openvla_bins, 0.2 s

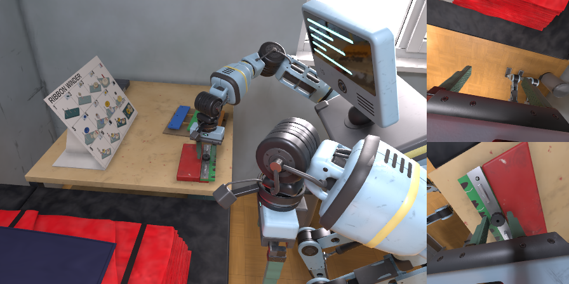R -26 51 1102, -5 83 55, -97 -18 17, 40. L 92 183 529, -5 83 56, 6 -55 83, 110. Base. Camera 698, 4 -83 -56

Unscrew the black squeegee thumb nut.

128 127 129 128 129 129 0 128 128 128 128 128 128 255 128 128 128
